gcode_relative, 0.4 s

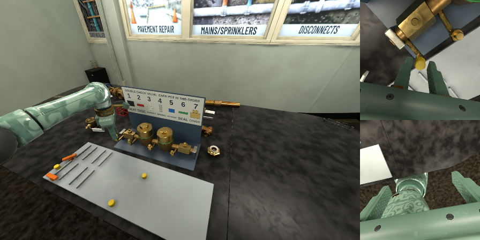R 339 -285 408, 0 -1 -100, -25 -97 0, 110. L 634 363 87, 0 0 -100, -90 -43 0, 28. Base. Head 6 36. Camera 216 9 500, 80 8 -59, 10 -100 0

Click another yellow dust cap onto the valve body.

T2 G91 G1 X-17.8 Y-6.8 Z69.0 A0.5 B0.0 C7.3 S27.7
